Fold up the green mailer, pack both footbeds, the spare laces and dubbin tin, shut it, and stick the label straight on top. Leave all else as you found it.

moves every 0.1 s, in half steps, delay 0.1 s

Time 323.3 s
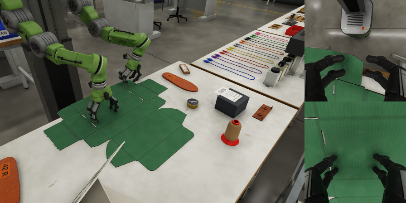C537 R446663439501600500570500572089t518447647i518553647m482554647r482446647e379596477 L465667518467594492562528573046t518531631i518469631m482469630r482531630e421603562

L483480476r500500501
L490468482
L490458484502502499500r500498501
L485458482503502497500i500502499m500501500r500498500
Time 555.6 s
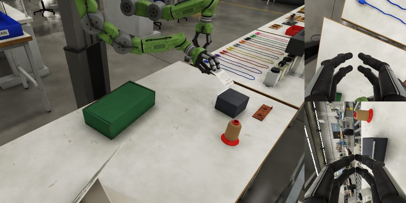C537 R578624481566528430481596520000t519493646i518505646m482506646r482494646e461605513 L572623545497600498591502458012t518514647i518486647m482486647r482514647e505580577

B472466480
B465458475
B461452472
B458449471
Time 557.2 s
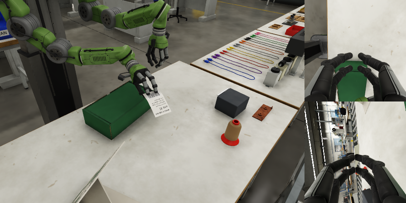C537 R501624428550528418485596523000t519493646i518505646m482506646r482494646e391605483 L507623492497600499581502441012t518514647i518486647m482486647r482514647e447580536

hold
hold
hold
hold
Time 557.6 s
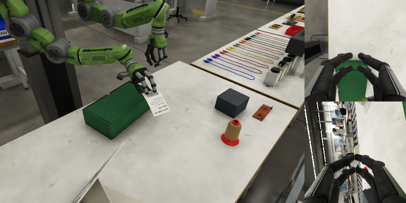C537 R499623428550527418486596523000t519493646i518505646m482506646r482494646e391605483 L505622491498600499581501441012t518514647i518486647m482486647r482514647e447580536

hold
R463500515500492500500 L471504465
R425498528499482498500 L444508428501500497500
R402500534499478498500 L426510407
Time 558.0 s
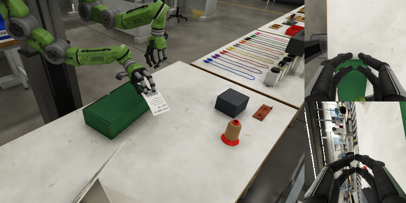C537 R496624430553528420484596523000t519493646i518505646m482506646r482494646e388606483 L503623487497600499581502441012t518514647i518486647m482486647r482514647e446580535

R403496531499478498500 L424508406
R408500533497478499500 L429512408499500498500
R412502534497478499500 L437514416499498498500
R415502535497478499500 L462508445
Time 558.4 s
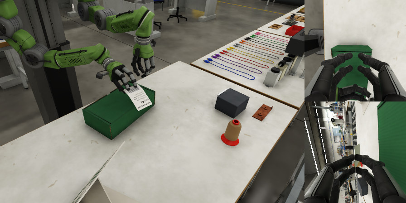C537 R477624436565527429482596520000t519493646i518505646m482506646r482494646e362613484 L489625468499600501581501441012t518514647i518486647m482486647r482514647e441580526

R413502536497478499500 L485502480497500499500
R409500537499478498500
R415500535499478498500
R444498523
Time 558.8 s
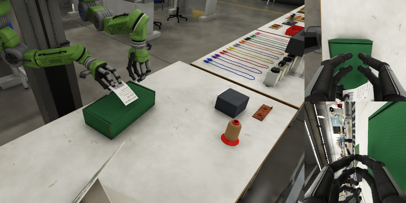C537 R460625444576527440479596517000t519493646i518505646m482506646r482494646e338612485 L486626463500600500581500441012t518514647i518486647m482486647r482514647e439580523

R477498508
hold
R502500499500498500500
hold
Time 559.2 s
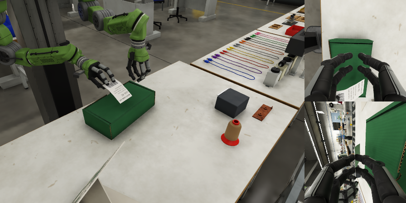C537 R455624445578526443479597515000t519493646i518505646m482506646r482494646e329611485 L486626463500600500581500441012t518514647i518486647m482486647r482514647e440580523

hold
L497496503
hold
R497500503r500512495
